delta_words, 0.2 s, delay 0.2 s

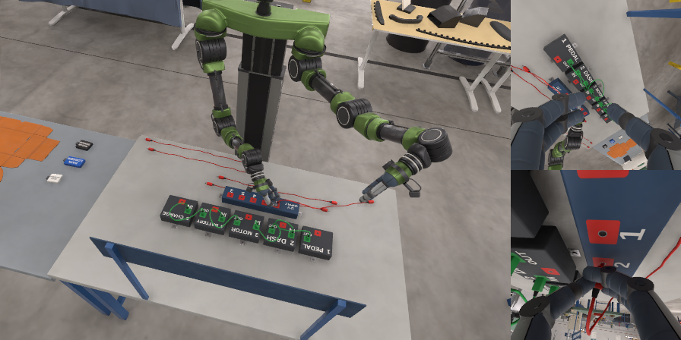R 184 1130 729, 60 76 -26, 20 18 96, 0, tips 0 -9 143, 12 -6 141, -12 12 145. L 406 735 514, -42 90 -5, -66 -35 -67, 26, tips 0 22 146, 12 -21 147, -12 -21 147. Base. Camera 1203, 6 78 63, 100 -8 0

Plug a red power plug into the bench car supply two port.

R right 1 down 13 tipaway 1 tipleft 1t500530479i500486490m500470485 L right 1 down 1 near 1 close 1t500500499i500500500m500500500 B500500500
